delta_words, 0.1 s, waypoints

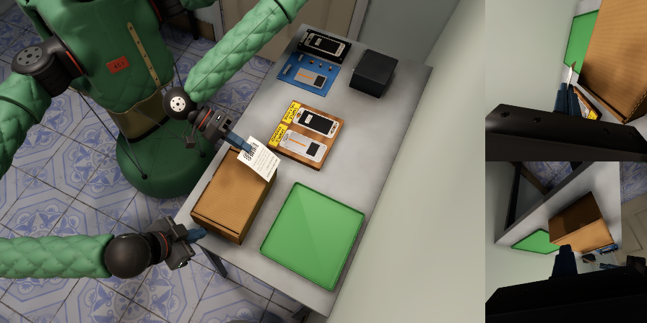R -153 852 233, 55 73 40, -59 0 81, 0. L -38 830 458, 80 42 -43, -37 91 20, 0. Base. Camera 996, -5 89 45, 100 6 0

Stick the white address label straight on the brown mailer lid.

R right 1 tipaway 0 L left 49 up 2 near 54 tipnear 1 cw 3 open 1 B500500500
